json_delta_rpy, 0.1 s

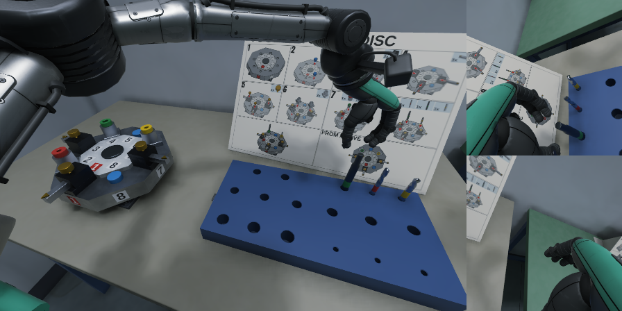R 373 -401 306, 0 1 -100, 90 -43 0, 96, tips 15 -12 123, 21 106 124, 4 106 125, -13 107 122, -28 104 102. L 535 -115 142, 0 1 -100, -45 89 1, 37, tips 15 -20 125, 23 -73 125, 7 -73 125, -10 -40 66, -22 -39 59. Base. Head 17 32. Camera 152 26 388, 72 25 -64, 29 -96 -4

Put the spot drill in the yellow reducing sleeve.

{"left": {"position": {"x": -0.9, "y": -27.9, "z": 0.2}, "rotation": {"roll": -0.1, "pitch": 0.3, "yaw": 0.7}}}
